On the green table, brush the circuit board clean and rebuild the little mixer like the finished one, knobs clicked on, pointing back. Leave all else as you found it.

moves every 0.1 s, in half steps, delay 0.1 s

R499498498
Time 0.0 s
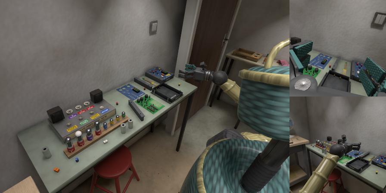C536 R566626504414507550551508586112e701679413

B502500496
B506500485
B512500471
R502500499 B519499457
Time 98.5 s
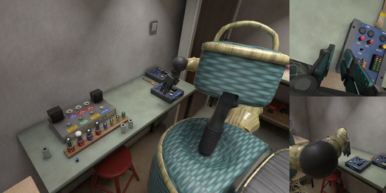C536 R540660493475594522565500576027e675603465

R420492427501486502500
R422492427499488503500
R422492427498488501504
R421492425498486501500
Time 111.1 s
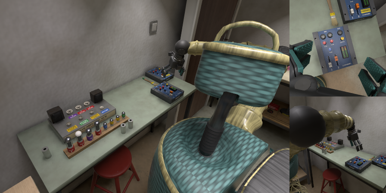C536 R553640515491594533597500526112e671579455

hold
hold
hold
hold
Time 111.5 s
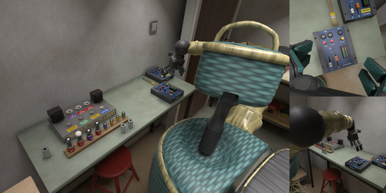C536 R554640515491594532597500526112e671579455

hold
hold
hold
hold
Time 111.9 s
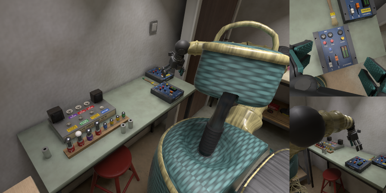C536 R553640515491594532597500526112e671579455

hold
hold
hold
hold
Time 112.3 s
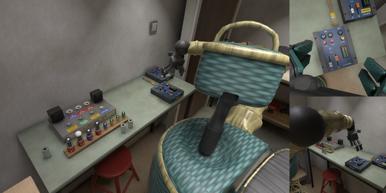C536 R553640515491594532597500526112e671579455

done
